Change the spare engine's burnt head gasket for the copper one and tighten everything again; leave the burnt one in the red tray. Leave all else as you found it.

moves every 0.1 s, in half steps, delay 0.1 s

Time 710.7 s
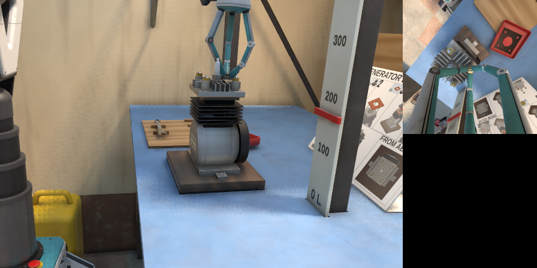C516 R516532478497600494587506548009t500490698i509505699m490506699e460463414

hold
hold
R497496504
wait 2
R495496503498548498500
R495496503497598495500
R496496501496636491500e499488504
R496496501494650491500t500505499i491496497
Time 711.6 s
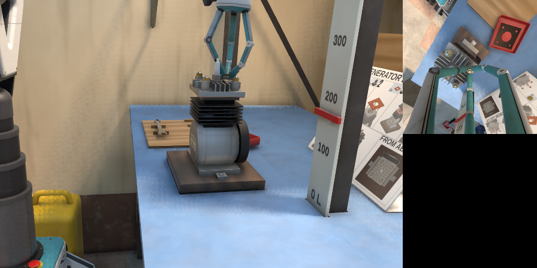C516 R516532478496600494596505529009t500489698i509505698m490506699e460463414

R496496501494654491500t500507498i489495496m512493495
R495498503494654491500i487494495m513492494
R498498502494656491500t500508497i484493494m514490494
R498496502494656489500e499490504
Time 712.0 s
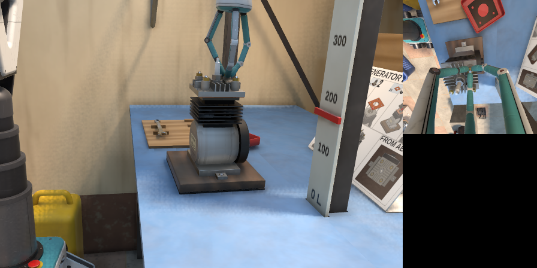C516 R516532478496600494585500448009t500490698i510505699m490506699e460461415

R496496501494656489500m514491494
R496496501494656489500
R496496501496656489500i485493494e498488502
R496496501496656489500
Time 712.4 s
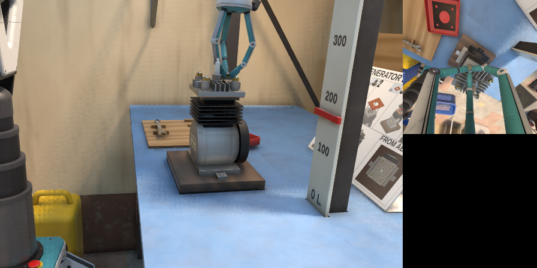C516 R516532478496600494515494401008t500490698i510505699m491505699e460459415

R495496503496656491500
R495496503496656491500
R495496503494656491500e495484503
R495496503494656491500
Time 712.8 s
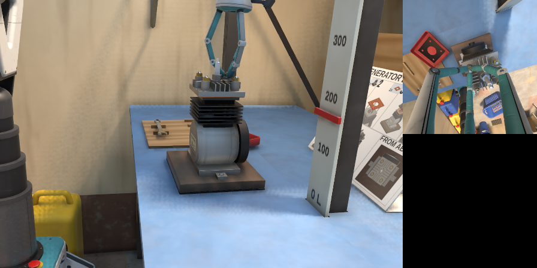C516 R516532478496600494433493426008t500489698i510505699m491505699e459457415

R495496503494656491500
R496498501494656491500t500509497m513494495
R498496502494656491500e497484508
R498496502494656491500
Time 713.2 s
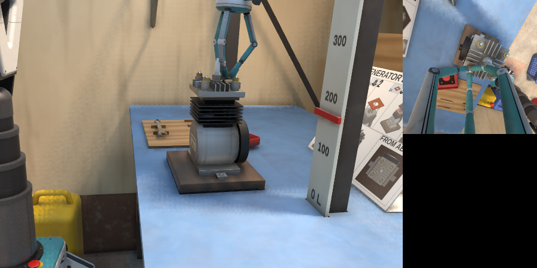C516 R516532478496600494400497504008t500489698i510505699m491504699e459454416

R498496502494656489500
R496496501496648491500t500507498i489496496m509494496
R496496501497608493500t500502499i496499499m503498499
Rt500499500i501500500m499500500
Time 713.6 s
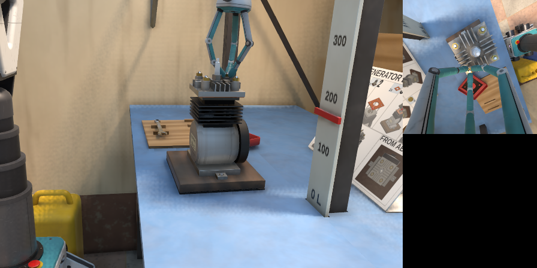C516 R516532478497600494438503578008t500489698i509504699m491506699e458451417

R495498503498524498500t500499500i501501500m499501500
Rt500499500i502501500m499501500
R498498502i501501500
hold
